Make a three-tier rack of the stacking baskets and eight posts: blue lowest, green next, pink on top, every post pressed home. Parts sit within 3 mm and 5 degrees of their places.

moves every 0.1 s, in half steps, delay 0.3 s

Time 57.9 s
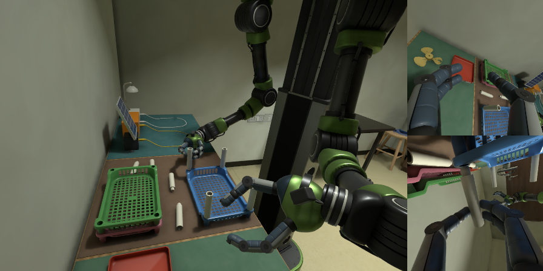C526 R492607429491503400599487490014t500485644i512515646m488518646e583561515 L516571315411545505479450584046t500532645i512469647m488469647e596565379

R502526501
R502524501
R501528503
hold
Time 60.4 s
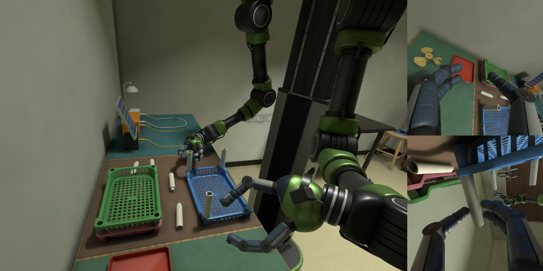C526 R492611429491503400599487491023t500481644i512519647m488522646e582562514 L516571315411545505479450584046t500532645i512469647m488469647e596565379

R505488521538508518500 L393552568497512480500
R505492517543508522500 L386556572499514478500
R504492514545508522500 L383556573499516478500
R502494513546506525500 L383558573499516478500
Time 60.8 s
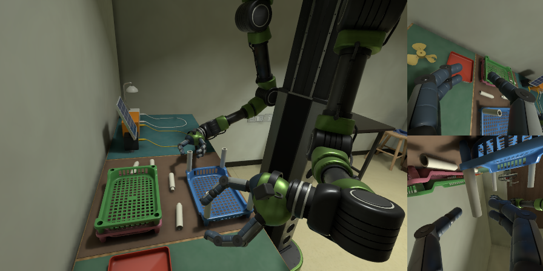C526 R493608434488512401599493487048t500467645i512532647m488532646e588560513 L505577321415553506477453585046t500532645i512469647m488469647e594565380

R502494513546504525500 L383560573499516478500
R502492513546502527500 L386562572498516476500
R502494513544502526500 L386564572499514474500
R500494513543500528500 L388568571497512471500
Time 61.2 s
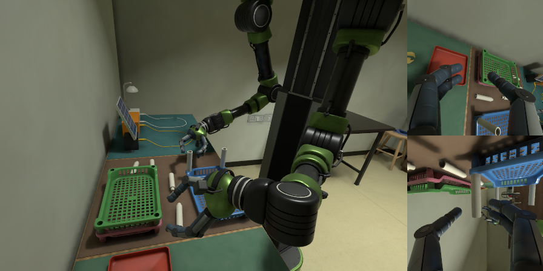C526 R493608436482534408598509484048t500467645i512532647m488532646e592556519 L487587332423562513479456587046t500532645i512469647m488469647e587564379

R498494512543498530500 L393576568494510468500
R496494511543498530500 L402582563490508467500
R496492511542498532500 L428580549489504471500
R494494511542496532500 L455572531489502477500
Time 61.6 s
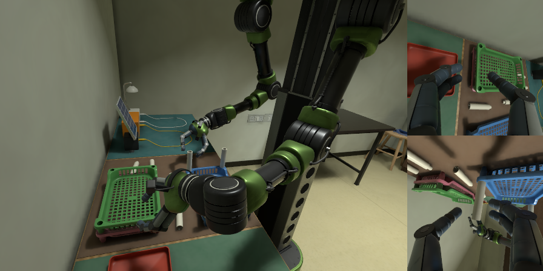C526 R493607438475552418596527488048t500467645i512532647m488532646e591554527 L469598343434573518480459589046t500532645i512469647m488469647e575560375

R494494511542496532500 L481548517492500487500
R493494508540494531500 L495526507
R491496507540494531500 L499508502
R489496507539494533500
